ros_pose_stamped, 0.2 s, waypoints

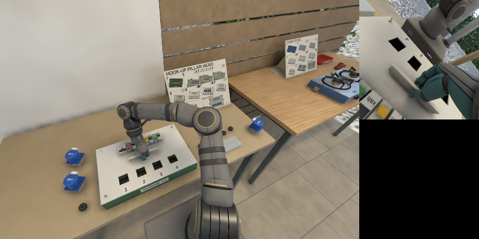R 415 106 77, 11 2 -99, -99 -1 -11, 3, tips 12 28 106, 18 44 105, 3 44 104. Base. Camera 14 124 662, 64 -30 -70, -43 -90 0
pose: {position: {x: 0.4152, y: 0.1061, z: 0.0771}, orientation: {x: -0.709, y: 0.704, z: -0.031, w: 0.043}}
gripper: {position: 0.0033}
thumb: {thumb_x: 0.0125, thumb_y: 0.0278, thumb_z: 0.1057}
index: {index_x: 0.0176, index_y: 0.0435, index_z: 0.1046}
middle: {middle_x: 0.0029, middle_y: 0.0438, middle_z: 0.1043}
base: {forward: 0.0000, left: 0.0000, turn_left: 0.000}

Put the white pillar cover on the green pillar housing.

pose: {position: {x: 0.4133, y: 0.1066, z: 0.0777}, orientation: {x: -0.708, y: 0.704, z: -0.031, w: 0.043}}
gripper: {position: 0.0000}
thumb: {thumb_x: 0.0128, thumb_y: 0.0410, thumb_z: 0.1019}
index: {index_x: 0.0169, index_y: 0.0349, index_z: 0.1008}
middle: {middle_x: 0.0036, middle_y: 0.0381, middle_z: 0.1013}
base: {forward: 0.0001, left: 0.0002, turn_left: 0.000}
